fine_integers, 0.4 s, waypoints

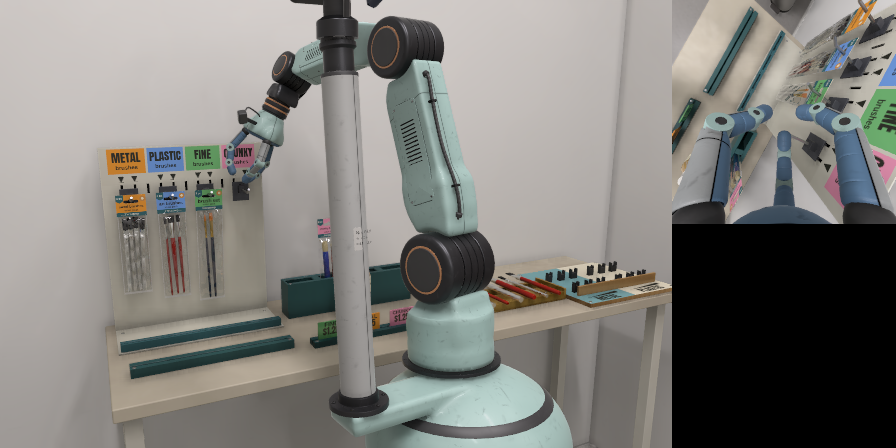R 473 194 1268, 15 45 -88, 99 -2 16, 32, tips 0 -24 147, 21 12 147, -20 12 146. Base. Camera -741 577 1410, 87 -44 -20, -46 -89 -1
47258,19367,126835,-19965,-20358,-6506,3175,0,-2371,14678,2073,1224,14664,-2043,1229,14648,0,0,0

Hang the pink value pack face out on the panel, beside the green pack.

48240,4455,122261,-20471,-20077,-5530,3213,0,-2379,14677,2126,1239,14657,-2056,1247,14644,4,-1,0
